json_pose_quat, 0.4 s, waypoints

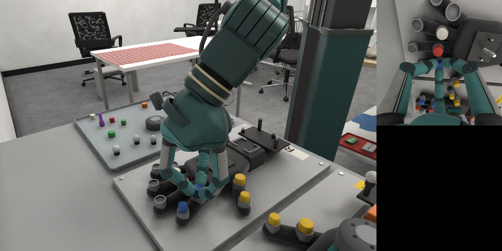R 240 537 58, 0 -1 -100, -94 -33 0, 10, tips 0 -12 151, 12 7 152, -11 7 152. Base. Camera 211 845 332, 12 -88 -47, -99 -12 -3
{"arm": {"position": [0.240, 0.537, 0.058], "rotation": [0.002, 0.817, -0.577, 0.002], "gripper": 0.010, "thumb": [0.000, -0.012, 0.151], "index": [0.012, 0.007, 0.152], "middle": [-0.011, 0.007, 0.152]}, "base": [0.000, 0.000, 0.000]}

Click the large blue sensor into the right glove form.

{"arm": {"position": [0.239, 0.533, 0.033], "gripper": 0.051, "thumb": [0.000, 0.025, 0.119], "index": [-0.033, -0.019, 0.099], "middle": [0.033, -0.019, 0.099]}}
